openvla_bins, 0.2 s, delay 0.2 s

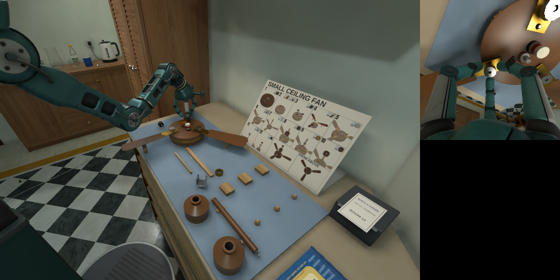R -117 -125 994, 2 81 58, -73 42 -55, 31, tips 0 -24 152, 20 12 152, -21 12 152. Base. Camera 566, -2 -81 -58

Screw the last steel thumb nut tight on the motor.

128 128 128 128 131 130 41 128 131 128 126 127 128 129 127 128 128 128 128
